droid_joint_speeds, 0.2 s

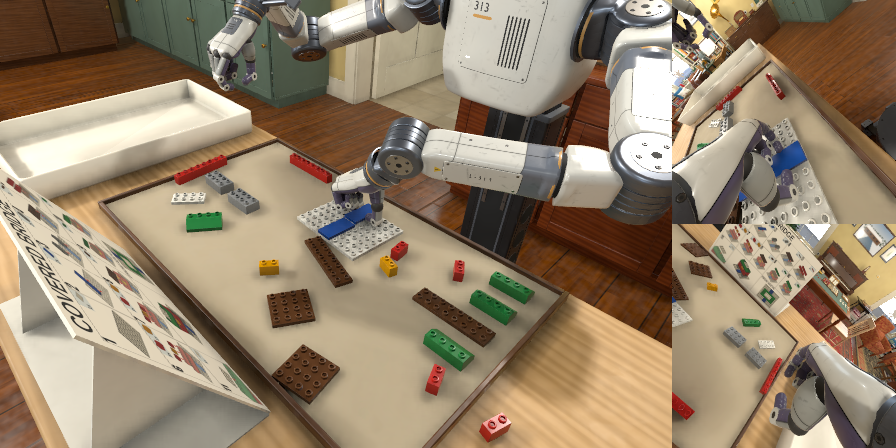R joints 34 59 -10 115 62 -90 18, 520 -356 180, 0 -1 -100, 98 17 -1, 14, tips 17 26 107, 17 67 108, 7 43 74, -10 40 66, -21 39 60. L joints 68 28 -81 94 91 -59 -34, 488 -16 14, -3 1 -100, 4 100 1, 16, tips 17 -25 106, 17 -68 108, 6 -45 63, -10 -43 56, -22 -42 51. Torso joints 653. Base. Camera 1029 460 519, -57 -57 -59, -72 69 3

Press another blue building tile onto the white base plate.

[0.00, 0.00, 0.00, 0.00, 0.00, 0.00, 0.00, 0.85, 0.000, 0.000, 0.000, 0.000, 0.000, 0.000, 0.000, 0.000, 0.000, 0.000, 0.000, 0.000, 0.000, 0.000, 0.000, 0.00, -0.01, 0.01, -0.05, 0.04, -0.03, -0.08, 0.99, 0.000, 0.000, 0.000, 0.000, 0.000, 0.000, 0.000, 0.000, 0.000, 0.000, 0.000, 0.000, 0.000, 0.000, 0.000, 0.000, 0.000, 0.000, 0.00]
